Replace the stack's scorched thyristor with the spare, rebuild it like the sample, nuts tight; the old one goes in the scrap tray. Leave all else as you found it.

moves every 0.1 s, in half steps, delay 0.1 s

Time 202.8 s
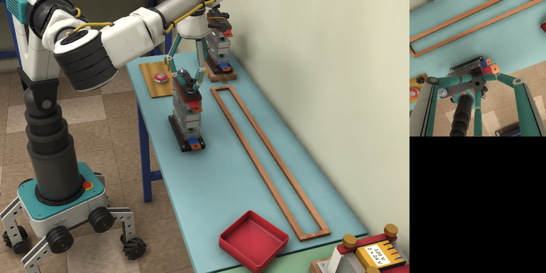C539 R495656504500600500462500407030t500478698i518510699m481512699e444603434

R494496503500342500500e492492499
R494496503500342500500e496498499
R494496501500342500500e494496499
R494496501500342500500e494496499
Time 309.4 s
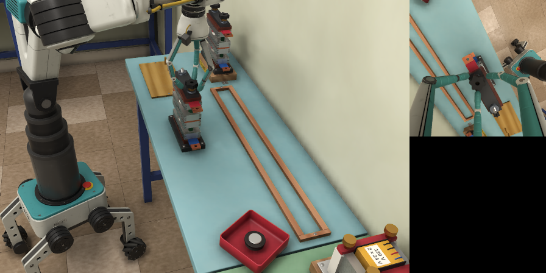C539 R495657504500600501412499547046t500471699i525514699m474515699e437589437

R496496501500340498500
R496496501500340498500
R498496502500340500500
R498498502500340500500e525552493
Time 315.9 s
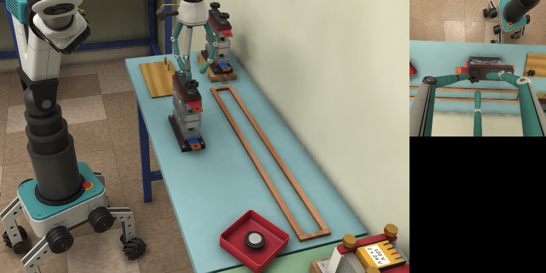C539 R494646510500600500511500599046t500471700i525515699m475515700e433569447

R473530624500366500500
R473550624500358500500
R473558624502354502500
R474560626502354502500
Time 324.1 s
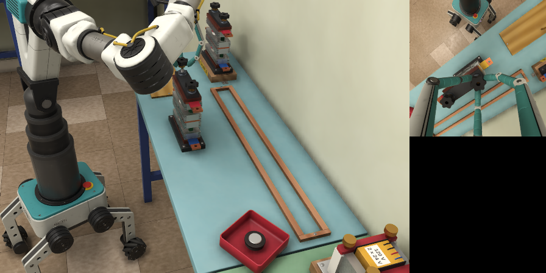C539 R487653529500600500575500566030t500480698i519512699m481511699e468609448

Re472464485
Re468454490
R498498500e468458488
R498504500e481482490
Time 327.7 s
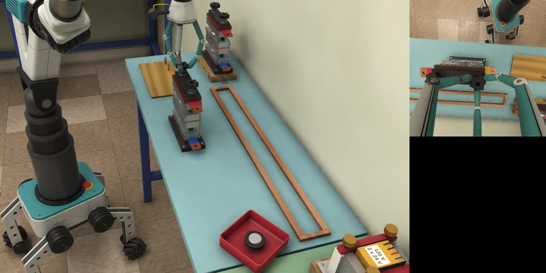C539 R487657529500600500525500597032t500478699i519512699m480511699e438560457

R498498500500406500500t500498500i501500500m499500500
R498498500500368500500t500497500i502501500m499500500
R498498500500354500500t500495500i505502500m497503500e556596452
R498498502500350500500m497504500
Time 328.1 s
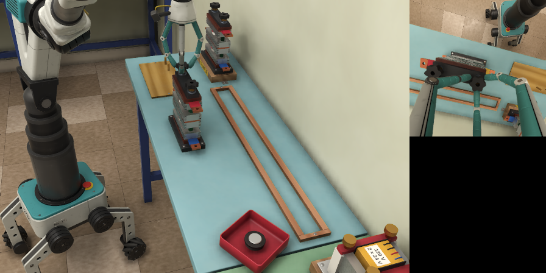C539 R487657528500600500477500597037t500475699i521513699m477511699e444571451

R498498502500350500500t500497500m498503500
R498496502500348500500i502501501
R496496502500348498500
R498496500500348498500
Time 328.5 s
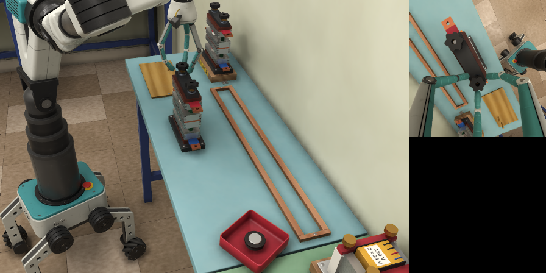C539 R487657528500600501412499547046t500471699i525515699m474515699e453585446

R498498502500348498500
R498498502498348500500
R498498502498348500500
R496498502500348500500e524548499
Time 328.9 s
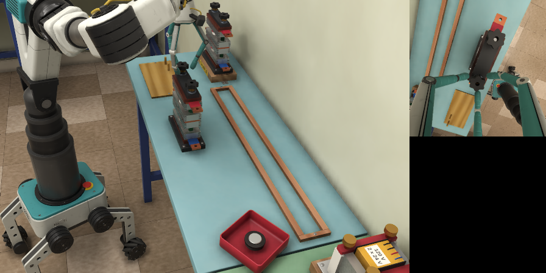C539 R487657528500600500407500464046t500471699i526515700m474515699e460597445

R496498501500348500500e510528497
R496496501500348500500e504516498
R496496502500348500500e500506498
R499496504500348500500e504512498
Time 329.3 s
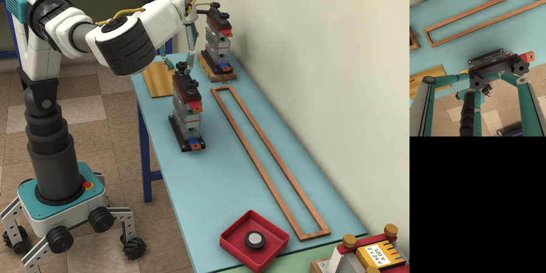C539 R487657528500600500465500406046t500471699i526515700m474515699e461600445

R498496502500348500500e499506496
R496498502502348500500e499512494
R498498502500348500500e501512496
R498498502500348500500e499508496
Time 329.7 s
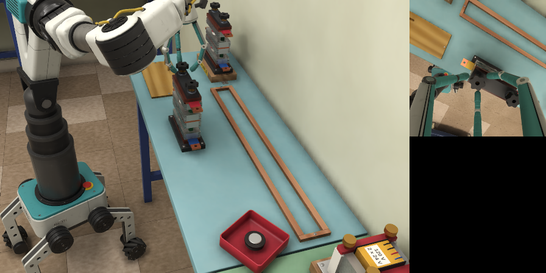C539 R487657528500600500548500412046t500471699i526515700m474515699e461600445

R498496502500348500500e504514498
R498496502500348500500e500506498
R496496502500348500500t500503500i496498500m503498500e504514498
R498496502500348500500t500509500i496497500m504498500e500506498
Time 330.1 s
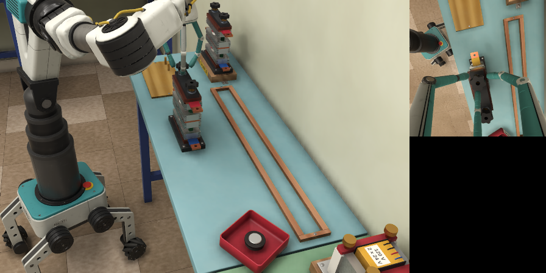C539 R487657528500600500598500478046t500471699i526515700m474515699e461600445

R497498504500362500500t500504500i496497500m504498500
R498498502500404500500t500504500i496497500m504498500
Rt500499500i495497500m504498500
Rt500501500i497498499m502499500
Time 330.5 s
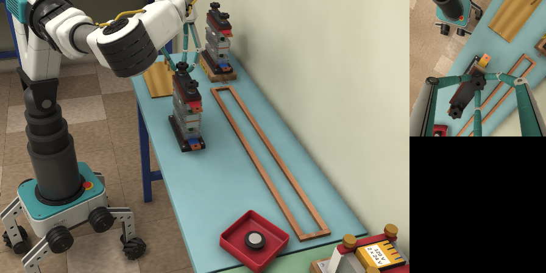C539 R487657528500600500589500546035t500477699i521512700m479512699e462602445

Rt500508498i489493496m509495497
Rt500515495i481488492m518490493
R496496502500502500500t500517494i478487491m521489492
R496496502500536500500t500513496i481489493m517492494e490486497
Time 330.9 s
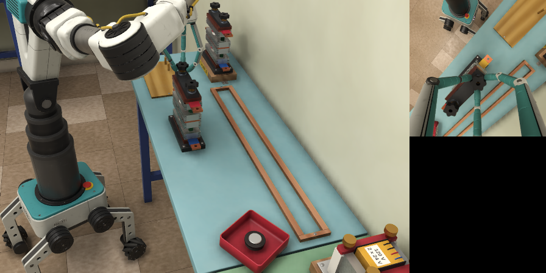C539 R487657528500600500587500549031t500479698i520512699m481510699e463602445

R496496502500582500500
R496496502500624500500
R496496502500646500500e460434501
R498496502500654500500
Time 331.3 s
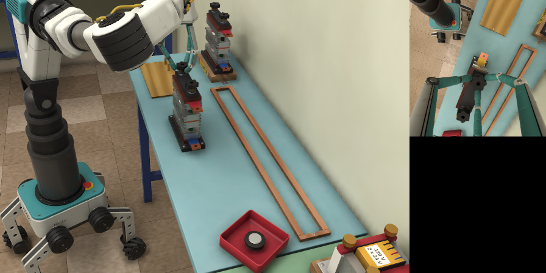C539 R487657528500600500600500496031t500479698i520513699m481511699e458594445

R498496502500658498500
R498496502500658498500
R498496502500658500500i481488493e450418518
R500496502500658500500t500515496i478486492m520490493
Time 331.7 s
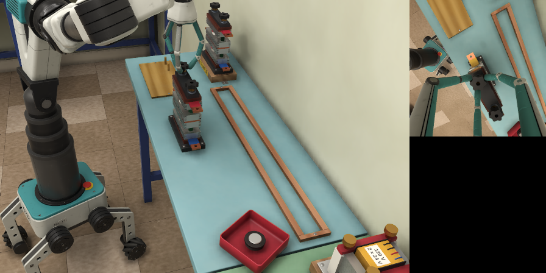C539 R487657529500600500561500421031t500478698i520512699m481510699e451581447

R500496502500658500500t500516495
R500496502500658498500e444414537
R500496500500658498500t500518495i476485491m522489492e454430534
R500496500500658498500t500519494i474483489m524488491e472462520
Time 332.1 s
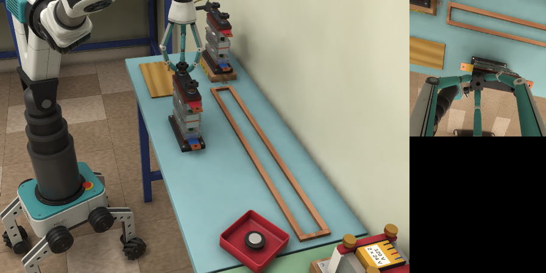C539 R487657529500600500477500403031t500478698i520512699m481510699e442566454

R500496500500658500500e490490503
R500496498500658500500e498502498
R498496498500658500500e498500498
R498496498500658500500e496498501
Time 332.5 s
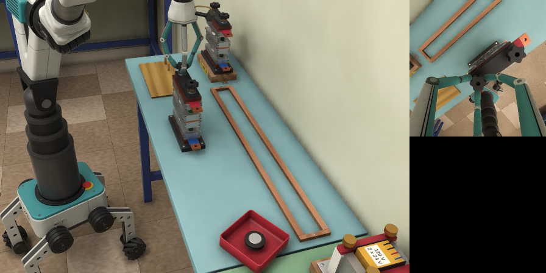C539 R487657529500600500410500456031t500479698i520512699m482510699e441564455

R498496498500658500500e498498500
R498496498500658500500e502504498
R496496499498658500500e503506496
R496496499498658500500e505508495
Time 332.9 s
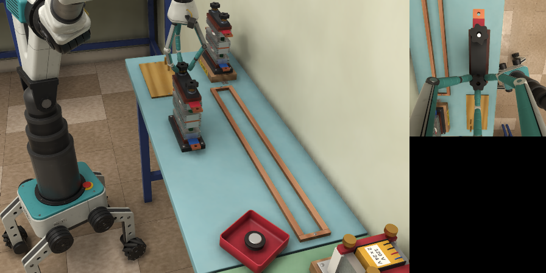C539 R488657529500600501409500541031t500479698i520512699m482510699e440564455

R496496499498658500500t500517495i477484491m522490492e503506496
R496496499500624500500t500507498i489493497m510495497e502504498
R494496501500576500500t500499500i500501500m499500500
R494496501500502500500t500499500i501501500m499500500
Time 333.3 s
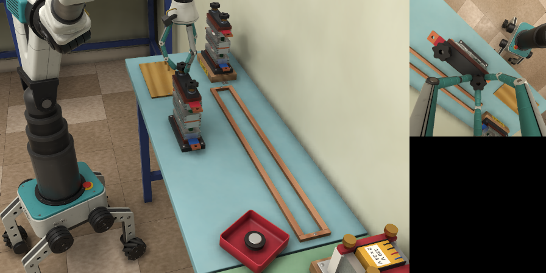C539 R488657529500600500460500592033t500478698i521513700m481511699e440564455

R494496501500432500500t500499500i501501500m499500500
R496498501500384500500t500498500i502501500m499501500
R498498500500360500500t500497500i503502500m498502500
R498498500500354500500
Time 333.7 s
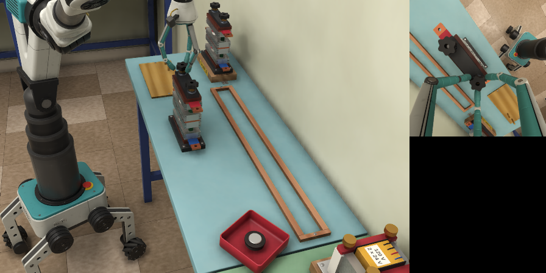C539 R487657529500600500422500562039t500475699i523514700m478512699e446572450

R498498502500352500500
R496496502500350500500t500499500i501500500m498501500
R496496502500350498500t500498500i501500500m498501500
R496498501500350498500t500498501m498501500
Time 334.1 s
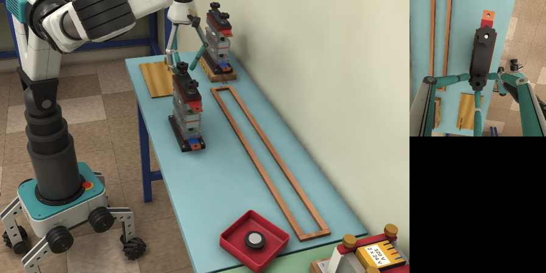C539 R487657529500600500401500484043t500472699i525515700m476514699e454586446

R498498500500350498500
R496498502500350500500
R498496502500350500500e532562498
R496498502498350500500e522542499
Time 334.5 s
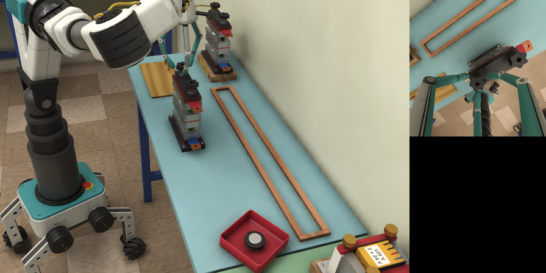C539 R487657529500600501446500416045t500471700i525515700m475514699e460598445

R496496501500350500500t500499500e506516499
R496498502500350500500e504514498
R498496502500350500500e499506496
R498498502500350500500e502510498
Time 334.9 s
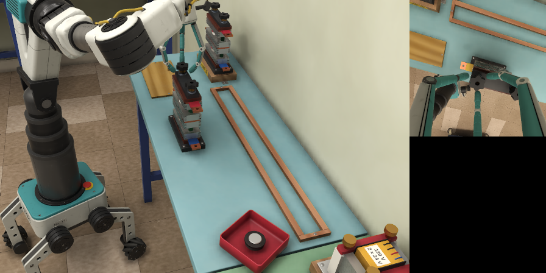C539 R487657528500600500527500404046t500470700i525515700m475514699e461600445

R498496502500350500500e502510498
R496496502500350500500e499506496
R496496502500350500500t500502500i499499500e504514498
R496498502500350500500t500505500i496497500m504498500e498504496
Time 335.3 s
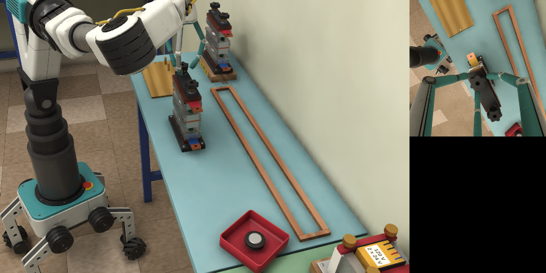C539 R487657528500600500590500456045t500471700i525515700m475514699e461599445

R496498502500350500500t500505500e506520497
R498498502500382500500t500505500i496497500m504498500
R498496502500428500500t500505500i496497500m504498500
hold
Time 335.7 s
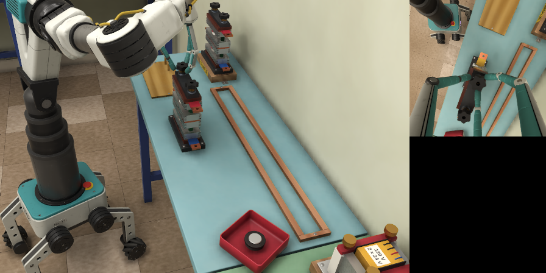C539 R487657528500600500597500524034t500477700i521512700m480512699e462601445

Rt500503499i496497499
Rt500511496i487491495m511494496
Rt500516495i481488493m518490494
R498498502500514500500t500515495
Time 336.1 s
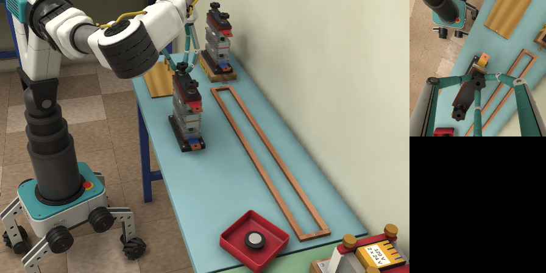C539 R487657528500600500596500528031t500479699i519512700m481511699e462602445

R498496502500558500500i482488493
R498496502500604500500m516491494
R498496502500636500500i481489493e465444496
R496496502500650500500i480490493
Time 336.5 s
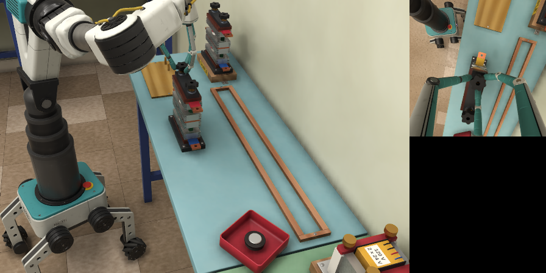C539 R487657528500600500599500483030t500478699i520511699m482511699e460596445

R498496502500654498500i481490493m514490495
R498496502500656498500i480490493m515490495e453424508
R498496502500656498500i481490493m514490495
R498496502500656500500t500516495i480489492m517489493
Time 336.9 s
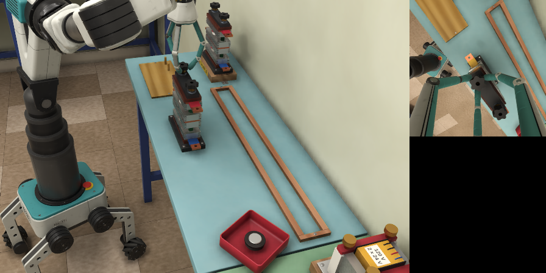C539 R487657529500600500551500414030t500478699i519511699m481511699e452583447

R498496500500656500500t500518494i477487491m520488492e447420525
R498496500500656500500t500514496i482489493m516490494
R498496500500654498500i482489493
R498496500500654498500t500515496i481489493m517489494e458436532
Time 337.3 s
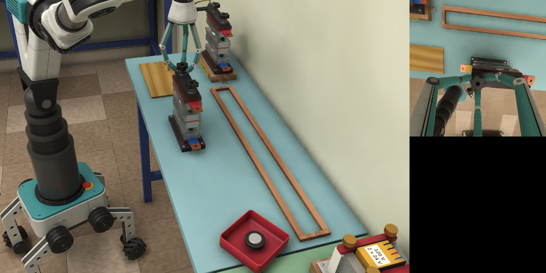C539 R487657529499600500467500405030t500479699i519511699m482511699e444569452

R498496500500656498500t500514496i482490493m516490494e474462519
R498496500500656498500e492492503
R498496500500656500500i482490494e501506496
R498496500500656500500e503506494
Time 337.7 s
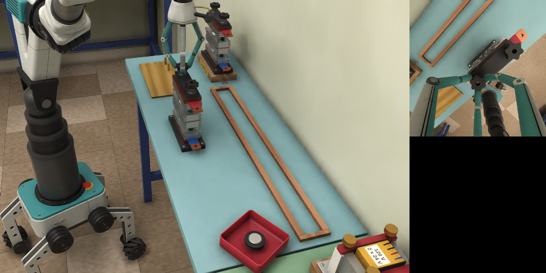C539 R487657529500600500407500464030t500479699i519511699m481511699e441564455

R498496500500656500500e502502498
R496496501500656500500e498498500
R496496501500656500500e498498500
R496496501500656500500e498500500
